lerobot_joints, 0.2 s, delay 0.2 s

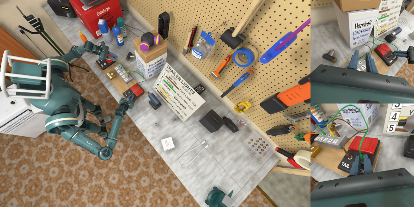R joints 54 51 -75 113 -134 27 22, 502 -72 78, 55 66 -51, 76 -65 -1, 11. L joints 29 48 -10 132 -126 81 18, 479 220 239, 74 -34 -58, -43 -90 -2, 22. Torso joints 509. Base. Camera 529 -578 1274, 11 30 -95, 94 -34 0
{"right_j1.pos": 53.9, "right_j2.pos": 51.2, "right_j3.pos": -75.4, "right_j4.pos": 112.8, "right_j5.pos": -133.7, "right_j6.pos": 27.5, "right_j7.pos": 21.8, "right_grip.pos": 10, "left_j1.pos": 29.4, "left_j2.pos": 47.6, "left_j3.pos": -9.6, "left_j4.pos": 132.0, "left_j5.pos": -126.1, "left_j6.pos": 81.3, "left_j7.pos": 18.4, "left_grip.pos": 20, "t1.pos": 509.5, "forward.pos": 0.0, "left.pos": 0.0, "turn_left.pos": 0.0}

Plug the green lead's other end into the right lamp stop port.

{"right_j1.pos": 53.2, "right_j2.pos": 50.4, "right_j3.pos": -76.2, "right_j4.pos": 111.0, "right_j5.pos": -133.7, "right_j6.pos": 27.0, "right_j7.pos": 21.1, "right_grip.pos": 0, "left_j1.pos": 29.8, "left_j2.pos": 47.4, "left_j3.pos": -9.9, "left_j4.pos": 131.6, "left_j5.pos": -126.1, "left_j6.pos": 81.3, "left_j7.pos": 18.2, "left_grip.pos": 20, "t1.pos": 508.9, "forward.pos": 0.0, "left.pos": 0.0, "turn_left.pos": 0.0}
